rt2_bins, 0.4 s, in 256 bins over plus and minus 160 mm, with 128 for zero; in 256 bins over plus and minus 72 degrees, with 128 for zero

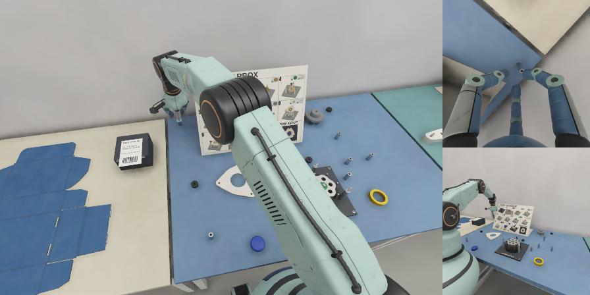R 681 260 97, 21 5 -98, 97 12 22, 27, tips 0 -22 147, 19 11 147, -19 11 147. Base. Camera 43 197 700, 59 -11 -80, -18 -98 0

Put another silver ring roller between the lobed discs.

0 147 128 107 128 128 128 206 128 128 128 128 128 128 128 128 128 128 128 128
